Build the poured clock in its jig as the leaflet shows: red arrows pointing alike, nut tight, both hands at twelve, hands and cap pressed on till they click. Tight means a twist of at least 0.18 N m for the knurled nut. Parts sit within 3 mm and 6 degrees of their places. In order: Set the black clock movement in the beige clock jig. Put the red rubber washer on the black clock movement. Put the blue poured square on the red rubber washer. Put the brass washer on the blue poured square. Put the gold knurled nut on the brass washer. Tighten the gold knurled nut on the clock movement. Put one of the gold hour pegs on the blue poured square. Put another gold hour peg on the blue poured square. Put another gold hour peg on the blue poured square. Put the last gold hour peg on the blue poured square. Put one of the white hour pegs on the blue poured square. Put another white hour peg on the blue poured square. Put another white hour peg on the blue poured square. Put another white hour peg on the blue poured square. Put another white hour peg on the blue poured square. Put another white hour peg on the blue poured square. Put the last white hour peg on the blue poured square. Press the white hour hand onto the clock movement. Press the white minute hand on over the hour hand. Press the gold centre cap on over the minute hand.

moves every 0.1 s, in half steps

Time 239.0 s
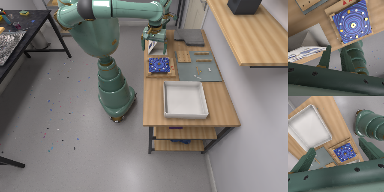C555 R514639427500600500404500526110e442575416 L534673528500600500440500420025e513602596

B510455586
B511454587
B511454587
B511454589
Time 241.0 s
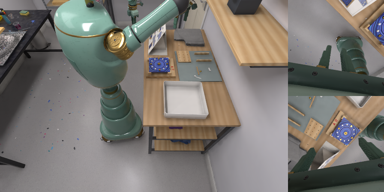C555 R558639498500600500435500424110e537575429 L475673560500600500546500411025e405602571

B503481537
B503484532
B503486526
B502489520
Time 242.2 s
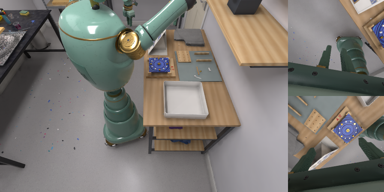C555 R557639508500600500445500417110e545575437 L468673559500600500557500418025e397602561

R500508500e503510499 L500508500e499518502
R500516500e504520500 L500516500e497532503
R498526499e507530498 L498526499e496542505
R498534499e507536498 L498534499e496548505
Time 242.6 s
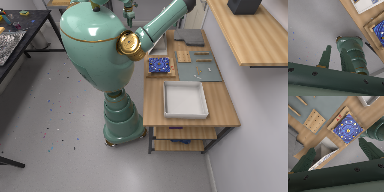C555 R557643508500600500444500417110e546579437 L468677559500600500557500418025e396608561

R501542498e509544499 L500540500e498556506
R500548500e511548500 L500548500e500562506
R500554500e513552501 L500554500e500564506
R500554500e513550501 L500554500e500562506
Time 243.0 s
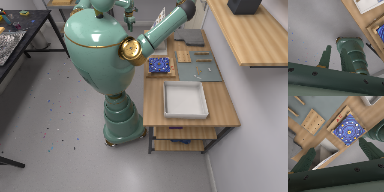C555 R557653508500600500445500417110e548589437 L468687559500600500557500418025e396621562

R501552498e513550501 L499552497e500558506
R500544500e511546500 L499546497e500554506
R498542499e511544500 L500542500e500552506
R498544499499500502500e511544500 L500544500e502552507
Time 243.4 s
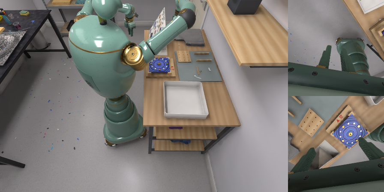C555 R557663508500600500445500417110e551599437 L468698559500600500557500418025e396633564

R500542500e511544500 L500542500e502550507
R501542498e513544501 L500542500e502550507
R501540498e513542501 L500540500e502548507
R498540499e511542500 L498540499e502546507
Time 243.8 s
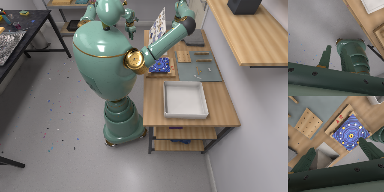C555 R558673508499600500445499417110e553609436 L468707559500600499557500418025e396643565

R498540499e513542501 L498540499e501548509
R500544500e514546501 L500544500e501552509
R500546500e514548501 L501546498e503554510
R500546500e514546501 L500546500499500502500e503552510
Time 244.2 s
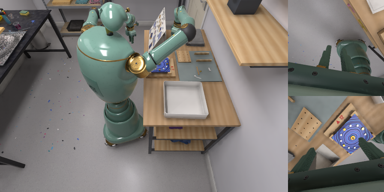C555 R558682509499600500445499417110e556618436 L468716559500600499557500418025e396654567

R498542499e514544501 L498542499e501550509
R498540499e514542501 L498540499e501548509
R499542497e514544501 L498542499e501548509
R501544498e516546502 L500542500e501550509
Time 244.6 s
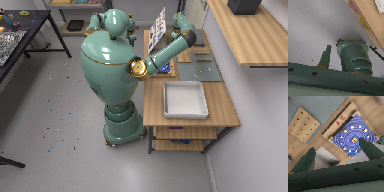C555 R557692508499600500445499417110e560628436 L468726559499600499557500418025e396665569

R500536500e514540501 L501536498e501544509
R498536499e514540501 L499536497e501544509
R498536499e514540501 L498536499e501544509
R498538499e514542501 L500538500e501544509
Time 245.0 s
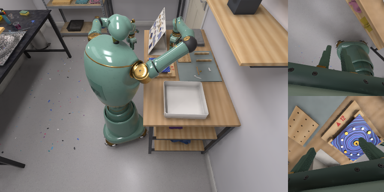C555 R558699509499600500445499417110e563636437 L468733559499600499557500418025e396674571

R501534498e514540501 L500536500e501542509
R499534497e514540501 L501534498e501542509
R498534499e514540501 L501534498e501542509
R498534499e514540501 L498534499e499542508
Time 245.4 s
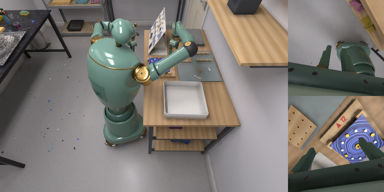C555 R557707508499600500445499417110e566645437 L468740559499600499557500418025e397683573

R499530497e515540499 L498530499501500498500e499540508
R499522497e513538499 L498524499e498538510
R499514497501500498500e511530500 L499516497e501532509
R498506499e507518498 Le500516504
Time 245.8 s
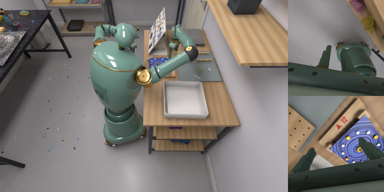C555 R557713508499600500445499417110e569653436 L468747559500600499557500418025e396691575

hold
hold
hold
hold
